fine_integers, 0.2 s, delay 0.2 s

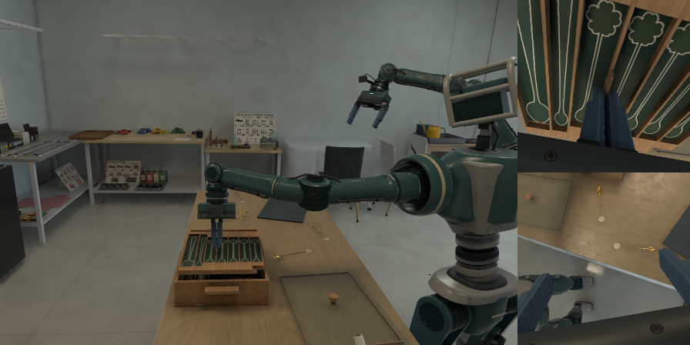R 383 175 1415, -11 53 -84, 98 20 0, 110. L 245 769 1089, -32 10 -94, -31 -95 0, 2. Base. Camera -738 1048 1577, 89 -37 -25, -38 -93 2
38268,17513,141544,-16770,-20599,-4895,11000,24549,76853,108922,-30073,4857,5189,245,0,0,0

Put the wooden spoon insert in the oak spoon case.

38255,17483,141552,-16768,-20599,-4898,11000,24643,76837,107935,-30083,4863,5187,0,-1,0,-1
